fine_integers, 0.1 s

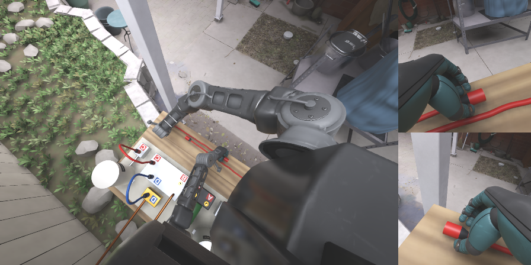R 566 -268 25, 37 -3 -93, -8 -100 0, 34, tips 15 23 124, 23 71 125, 6 71 125, -10 40 66. L 101 -225 25, -38 4 -92, 9 100 0, 26, tips 15 -27 124, 24 -68 125, 7 -68 125, -10 -40 66. Base. Camera 185 -46 901, 15 -28 -95, -88 -48 0
56646,-26817,2537,30680,-1264,5873,3354,1480,2252,12398,2345,7103,12545,636,7108,12523,-983,4013,6575,10060,-22527,2488,-1291,-27476,-286,2589,1499,-2692,12429,2384,-6803,12522,667,-6760,12542,-987,-4014,6554,0,0,0

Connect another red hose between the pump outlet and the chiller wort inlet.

56824,-26719,1739,30683,-1257,5910,3351,1473,2217,12399,2347,7098,12547,639,7113,12520,-981,4013,6584,9837,-22536,1688,-1287,-27482,-283,2732,1502,-2553,12453,2400,-6874,12515,675,-6817,12557,-985,-4017,6573,0,-4,0
